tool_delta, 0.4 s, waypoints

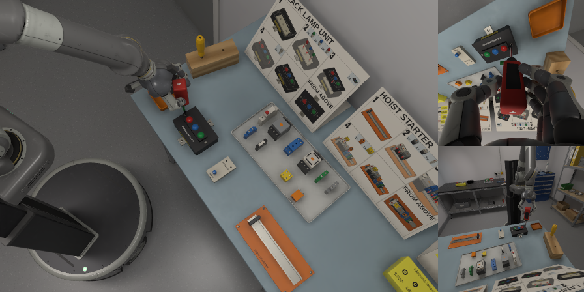R -122 1075 555, 40 91 8, -19 -1 98, 35, tips 0 -27 174, 30 23 176, 0 31 178, -30 27 178. Camera 1287, 0 94 33, 100 0 0

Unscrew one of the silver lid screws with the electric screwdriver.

R504499509501501500485t500526490i500489497m500481495r500485495
